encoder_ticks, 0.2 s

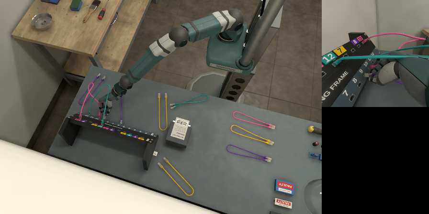R joints -46 71 53 4 61, 614 622 914, -6 69 -72, 100 3 -5, 1, tips 14 37 125, 16 60 126, 6 45 63. Torso joints 670. Base. Camera 117 934 2090, 16 -35 -93, -95 -30 -5
1527,2859,2647,2088,2737,1,14,37,125,16,60,126,6,45,63,670,0,0,2048

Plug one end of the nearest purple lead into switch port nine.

1527,2859,2647,2088,2737,0,15,46,123,18,49,123,6,45,64,670,0,0,2048
